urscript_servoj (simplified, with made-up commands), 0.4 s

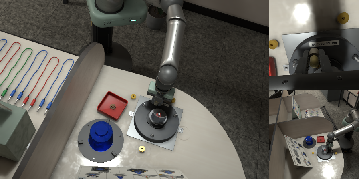R joints -40 74 -72 69 68 80 7, 684 86 60, 0 0 -100, 53 85 0, 21. Torso joints 438. Base. Camera 1218 -300 1169, -47 23 -85, 25 96 12
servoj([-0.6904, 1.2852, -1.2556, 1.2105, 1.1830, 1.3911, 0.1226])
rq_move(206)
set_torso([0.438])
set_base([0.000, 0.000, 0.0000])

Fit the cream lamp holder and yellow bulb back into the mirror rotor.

servoj([-0.5258, 1.2601, -1.2463, 0.8912, 1.1236, 1.5272, 0.2567])
rq_move(255)
set_base([0.000, 0.000, -0.0004])
